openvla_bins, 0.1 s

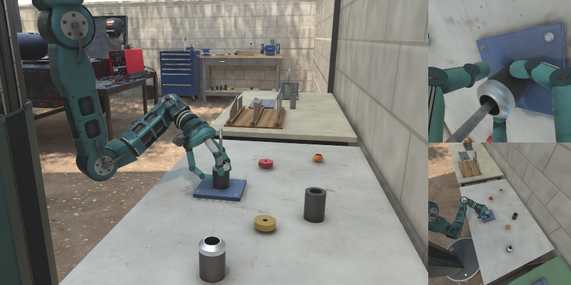R 8 83 995, 47 88 -5, -37 25 89, 51, tips 0 -22 151, 20 11 150, -50 29 152. Base. Camera 419, -1 -96 -28

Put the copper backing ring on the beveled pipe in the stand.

123 122 129 128 128 128 161 128 123 128 132 130 128 124 131 128 128 128 128
